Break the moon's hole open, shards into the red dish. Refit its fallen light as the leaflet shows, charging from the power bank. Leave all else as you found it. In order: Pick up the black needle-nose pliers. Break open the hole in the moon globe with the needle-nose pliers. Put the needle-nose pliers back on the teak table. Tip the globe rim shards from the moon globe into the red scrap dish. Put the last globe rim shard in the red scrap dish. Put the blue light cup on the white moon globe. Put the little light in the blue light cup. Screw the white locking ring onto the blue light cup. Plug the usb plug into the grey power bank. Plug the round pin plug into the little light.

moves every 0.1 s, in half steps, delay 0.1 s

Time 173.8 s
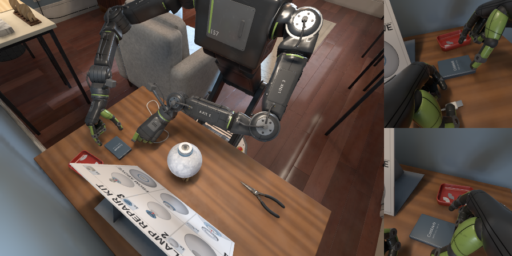C554 R428656356543584466438500422053t515500625i515594625m506543574r490540566l479539560e425603467 L455664366458587527554500584015t517474606i517432608m506457574r490460566l478461560e561622347

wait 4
R504496497 L504496499
R506496497
hold
hold
R502498502
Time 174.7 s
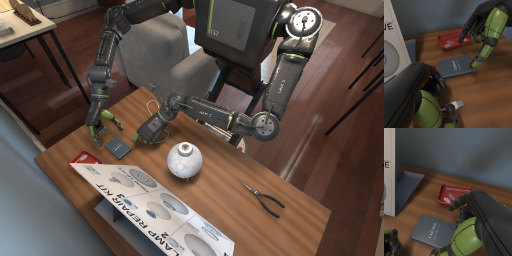C554 R428656356543584466438500422053t515500625i515594625m506543574r490540566l479539560e425603467 L455664366458587527554500584015t517474606i517432608m506457574r490460566l478461560e562622347

hold
L502508502
L501518506
L501528508500502500500
L501530508
L503524506
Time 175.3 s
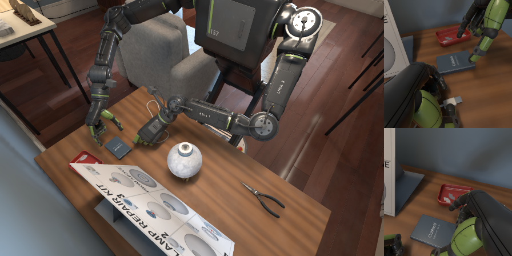C554 R428656356543584466438500422053t515500625i515594625m506543574r490540566l479539560e425603467 L455670367458587527555500584015t517474606i517432608m506457574r490460566l478461560e562624349

L502518502
L502514500
L502512500
hold
L504506499
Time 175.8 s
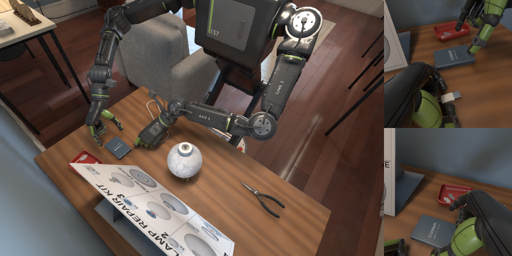C554 R428655356543584466438500422053t515500625i515594625m506543574r490540566l479539560e425603467 L455673368458587527555500584015t517474606i517432607m506457574r490460566l478461560e562626350

hold
Lt499501501i500500501
Lt500496501i501504501
hold
Li500505500
Lt499497500i500505500
Li500505500
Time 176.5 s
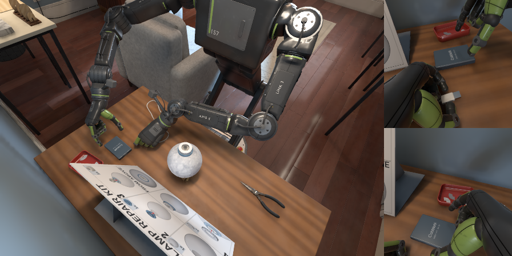C554 R428656356543584466438500422053t515500625i515594625m506543574r490540566l479539560e425603467 L455673368458587527555500584010t518471606i518436608m506457574r490460566l478461560e562626350

Lt499498500i500505500
Lt499497500i500505500
Lt499496500i500505500
Lt499497500i500500501
Lt499499499i500501499m500500499r500500499
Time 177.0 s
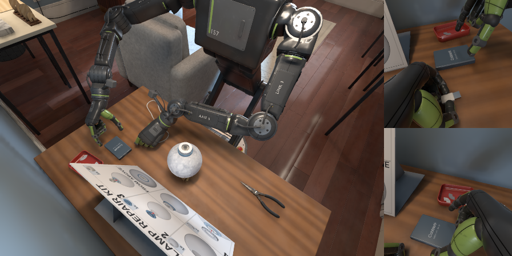C554 R428656356543584466438500422053t515500625i515594625m506543574r490540566l479539560e425603467 L455673368458587527555500584004t518468606i518441608m506457574r490460566l478461560e562626350

Lt500497498i501504498m500500497r500499498l501500498
Lt500495497i501506497r500500497
Lt500496498i501505498m500500497r500500497l501500497
Lm500500497r500500497
Lm500500497r500500497l501500497
hold
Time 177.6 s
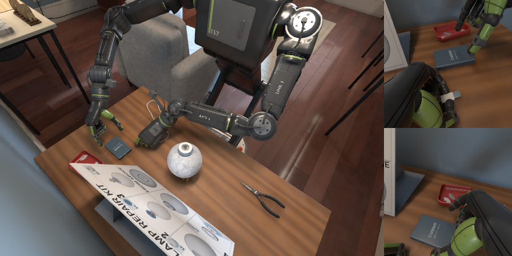C554 R428656356543584466438500422053t515500625i515594625m506543574r490540566l479539560e425603467 L455673368458587527555500584003t519467606i519441607m506457569r490460561l479461555e562626350

Lm500500497r500500497l500500498
Lm500500497l500500498
hold
Lm500500497r500499498l500499498
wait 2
R502510498 L504500499t499493497i501509496m500499499r500499499l500499499
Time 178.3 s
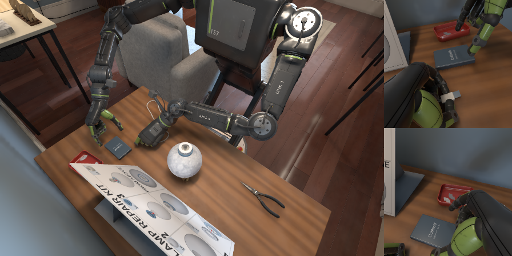C554 R428656356543584466438500422053t515500625i515594625m506543574r490540566l479539560e425603467 L455673368458587527555500584003t519467606i519441607m506457564r490459557l478460552e562626350

R501522496 L504496497t500490495i502511494e499492494
R503534495 L504492489500498500500m500499499r500499499l500499499e500490490
R503538493 L504490477500496500500i502512494r499499499
R504536497 L504492465500494500500t500494497i501508496
R502524500 L504496455500492502500t500495498i501507497r500498499
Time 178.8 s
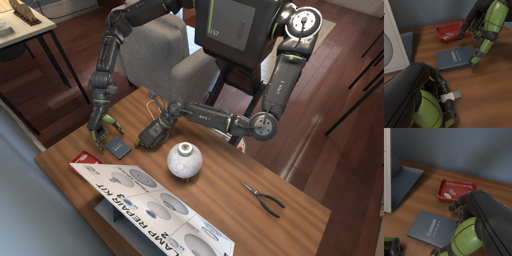C554 R428664354543584466438500422053t515500625i515594625m506543574r490540566l479539560e427607465 L455672364458587526553500585004t518467606i518441608m506455563r490458556l478458551e562624348

R502520500 L504498451500492502500
R504516499 L504498451500492500500r500499500
L503496457498492500500
R502502502 L502496467498494500500
L503498481
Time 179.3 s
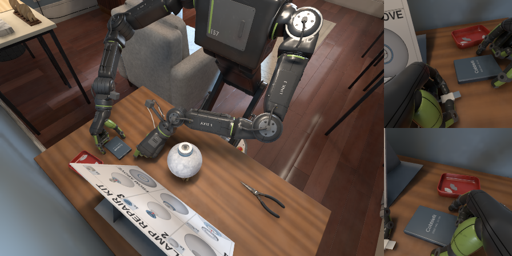C554 R428668354543584465438499422053t515500625i515594625m506543574r490540566l479539560e427609464 L455672352456587523547501588004t518467607i518441608m506455563r490457556l478458551e564623347

Ri500499500
Rt500505501i500494501m500500499r500500499l500500499 L502498500
Rt500510501i500490501m500500497r500500497l500500497
Rt500513501i500486501l501500497
Rt500518500i501482500m500500497r500500497
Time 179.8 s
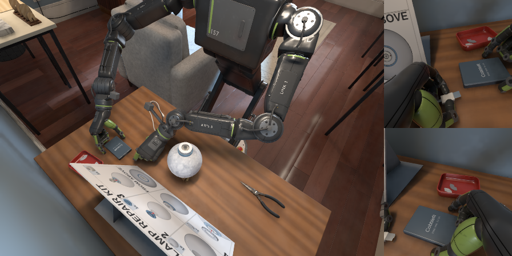C554 R428668354542584465437499422046t516505625i515589626m506543572r490540564l479539558e427609464 L455672350456587522546501589004t518467607i518441608m506455563r490457556l478458551e564622346

Rt500515499i501484499m500500497r500500497l501501497
Rt500515498i501484498m500500497
Rt499515498m500500497r500500497l500500498
Rt499518497i500482497m500500497r500500497l500500498
Rt500519497i501480497m500500497l500500498
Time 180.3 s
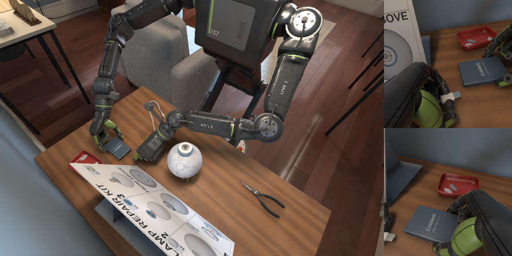C554 R428668354542584465437499422037t516511625i516583626m507543567r490540560l479540554e427609464 L455672350456587522546501589004t518467607i518441608m506455563r490457556l478458551e564622346

Rt500521497i501479497m500500497r500501497l500501498
R503502504
R504502511502490500500
R502502522502480500500m500501499r499501499l500501499e488476502
R501502528502476500500e489476506
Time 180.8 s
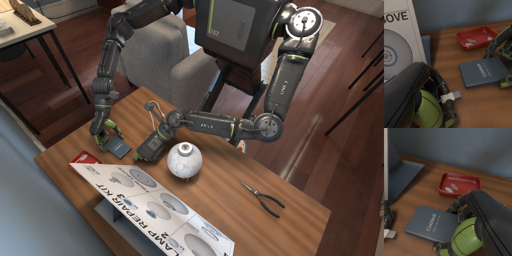C554 R428668356545584468443499418037t516511625i516583626m507543564r490541557l479541552e426606464 L455672350456587522546501589004t518467607i518441608m506455563r490457556l478458551e564622346

R499502529502474500500e495488507
R500502522502478500500m500501499r500502499
R501502516500486500500
hold
R503500506502498500500
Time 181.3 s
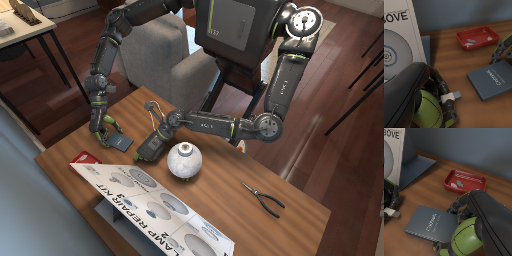C554 R427668360549584475456499410037t517512625i516583626m506545563r490543556l478541551e426605466 L455672350456587522546501589004t518467607i518441608m506455563r490457556l478458551e564622346

hold
hold
Rt500515498i500484498 L496498503500498500500
Rt500505500i500495500 L489498506500496500500
Rt500499500i500501500 L483498509500496500500
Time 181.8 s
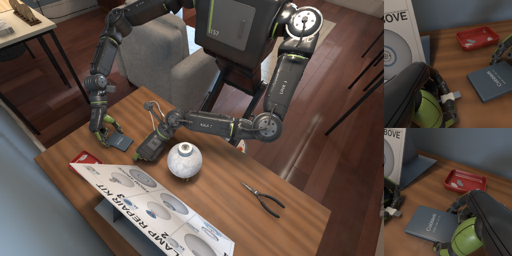C554 R427668361549584475456499410038t516511625i516583626m506545563r490543556l478541551e426605466 L454672351455587522545501589004t518467607i518441608m506455563r490457556l478458551e562623347

R503502504t500497500i500503500 L481498507500496500500e475496508
Rt500495500i500505500 L481498507500496500500e477496506
Rt499493500i499508500m500499505r500498504l500500503 L487498504500496500500
Rt499493500i499509500m500499506r500499503l500499503 L495498505
Rt498494499i498509499m500500506r500498507l501498506
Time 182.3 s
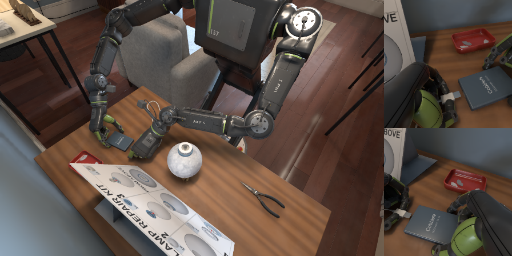C554 R427668361549584475456499410048t516503625i516589626m507544567r490542559l478541553e426605466 L449672352455587521542500591004t518467607i518441608m506455563r490457556l478458551e557622349

Ri498506499m500500506r500499504
Rt499503500i499497500m500499506r500499506l501499505
Rt500515501i500485501m500499501r500500501l500500501
R502500502t501524500i501476500m500500497r500500497l500500498 L500498502
Rt501522499i501477499m500500497r500500497l501500497 L501498504500498500500
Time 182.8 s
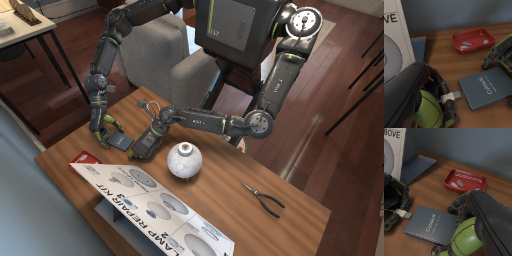C554 R427668361549584475456499410038t516511625i516584626m507543571r490541563l479539558e426605466 L449672352455587521542500591004t518467607i518441608m506455563r490457556l478458551e557622349

Rt500512498i500487498m500500497r500500497l501501497 L501498506500496500500
Rt499502499i499496499m500500497r500500497l501501498 L501498508
Rt499495499i499504499m500500497l500500498
Rr500501500l500500499
Rm500500502r500500502l500500502
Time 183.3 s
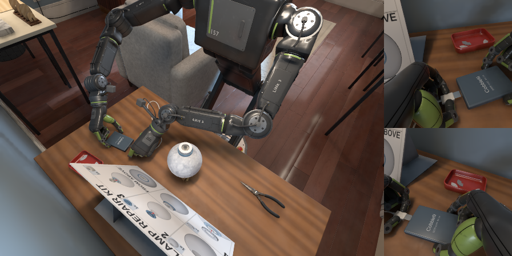C554 R427668361549584476456499410041t515508624i516585625m507543567r490541559l479540554e426605466 L449672354455587520541500591004t518467607i518441608m506455563r490457556l478458551e557623350

Rt499496500i499504500m500500504r500500504l500500503
Rm500500504l500500503 L500496500
Rt500498500m500500503r500500503 L500496500500498500500
Rl500500501 L500496500
hold
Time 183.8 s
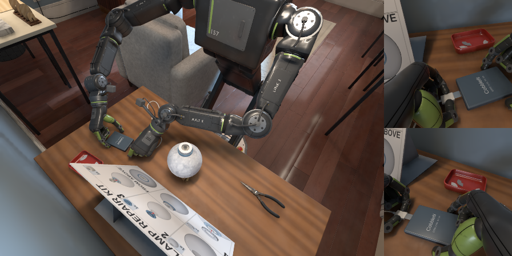C554 R427668361549584476456499410045t515505624i516586625m507543572r490541564l478540557e426605466 L449672354455587519540500592004t518467607i518441608m506455563r490457556l478458551e556623350

Rt500499500i499504500m500500503r500500502l500500502
Ri499505500
Ri499505500
Ri499505499l501499501
L500498500
L498498500
L498498502
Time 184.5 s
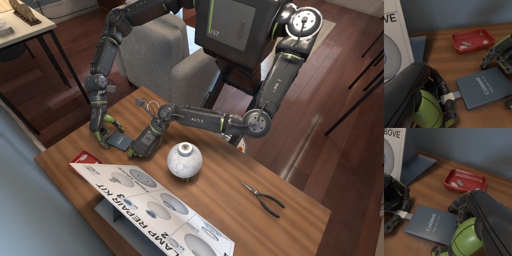C554 R427668361549584476456499410048t516504624i515591625m507543575r490541566l479539560e426605466 L448672354455587519540500592004t518467607i518441608m506455563r490457556l478458551e556623351

Rt499499500i499502500 L498498502
hold
L498498502
Ri499501500
L498498502
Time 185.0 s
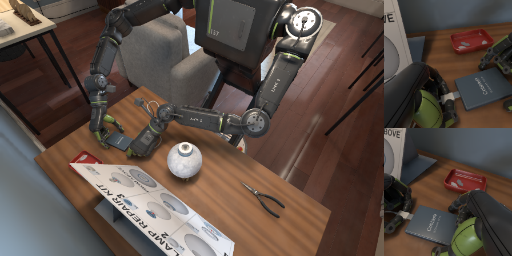C554 R427668361549584476456499410049t515503624i515592625m507543575r490541566l479539560e426605466 L448672354455587519540500592004t518467607i518441608m506455563r490457556l478458551e555623351

Ri499500500
hold
hold
Rt500505500i500495500 Lt500493497i502510494
Lt500492496i502511493
Rt500506500i500494500 Lt500491496i502512493
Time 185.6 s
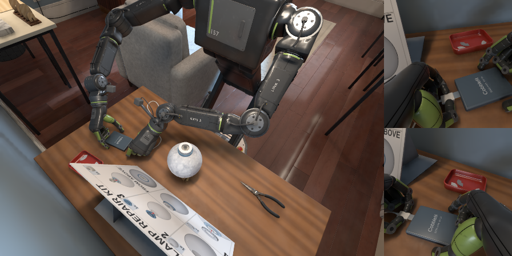C554 R427668361549584475456499410047t515505624i515590625m507543575r490541566l479539560e426605466 L447672354455587519540500592004t518467607i518442608m506455563r490457556l478458551e555623351

Rt500505500i500494500
Rt499505500i499494500
Rt499505500i499494500
Ri499494500
Rt500499500i500494500
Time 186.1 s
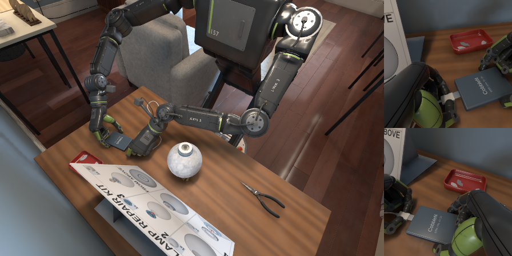C554 R427668361549584475456499410039t515510624i515585625m507543575r490541566l479539560e426605466 L447672354455587519540500592004t518467607i518442608m506455563r490457556l478458551e555623351

Rt500506500i500493500m500500499l500500499
Rt501521498i502478498m500500497r500500498l500500498
Rt502536492i503466493r500500497l500500497
Rt503539490i504462490m500500497l501500497
Rt503540489i504461489m500500497r500500497
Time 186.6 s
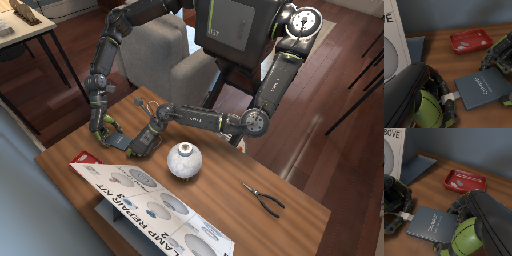C554 R427668361549584475456499410036t516512624i515583625m507543572r490541564l479539558e426605466 L447672354455587519540500592004t518467607i518442608m506455563r490457556l478458551e555623351

Ri504460489m500500497r500500497l501501497
Rm500500497
Rm500500497r500500497l500500498
Rm500500497l500500498 L500496502
Rm500500497r500501497l500500498 L496496503
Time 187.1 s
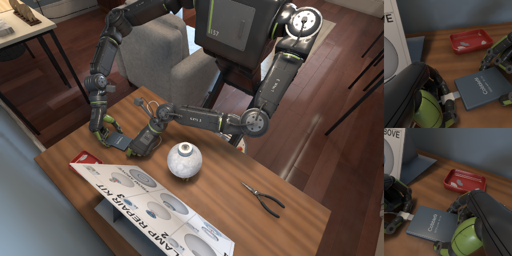C554 R427668361549584476456499410035t516513624i516583625m507543567r491540559l479539554e426605466 L447672354455587519540500592004t518467607i518442608m506455563r490457556l478458551e555623351

L491496506
Rm500501498r499501498l500501499 L489496508t500490495
L487496508t501487494i503514492
L487496508t501485493i503516490
Rm500501499r500501499l500501499 L487494508t502483491i504518488
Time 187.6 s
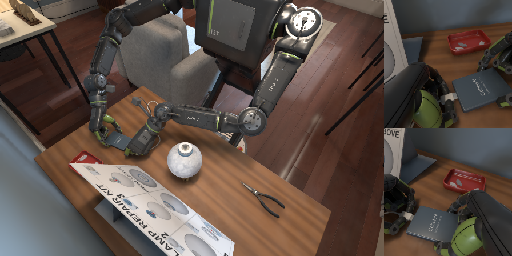C554 R427668361549584476456500410036t515513624i516583625m507544564r490542557l479541552e425605466 L445672355455587519539500592003t516467607i518442608m506455563r490457556l478458551e552623353

L493494507t503482490i504519487
Lt505480488i504521485
hold
hold
L497496507t506478486i505522483
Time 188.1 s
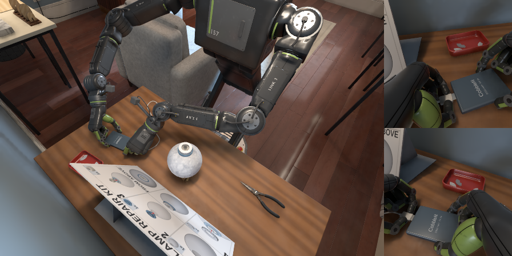C554 R427668361549584476456500410036t515513624i516583625m507545563r490542556l478541551e425605466 L444671355455587519539500592003t515467607i518442608m506455563r490457556l478458551e552623353

Lt506477486
L497496509
L496494511
L493494509
L491494510
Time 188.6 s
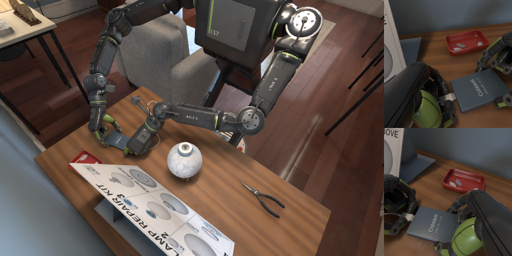C554 R426668361549584476456500410036t515513624i516583625m507545563r490542556l478541551e425605466 L444671355455587519539500592003t516467607i518442608m506455563r490457556l478458551e552623353

L491496510
L491496510
Rt506539489r500501499 L491496510
L491494510
L491494510
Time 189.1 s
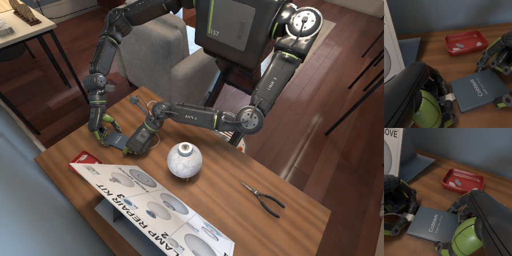C554 R426668361548584476456500410036t514513624i515583625m507545563r490543556l478541551e425605466 L444671356455587519539500592003t516467607i518442608m506455563r490457556l478458551e551623354

hold
hold
hold
L493496509
L491496510t506477485
L490494512
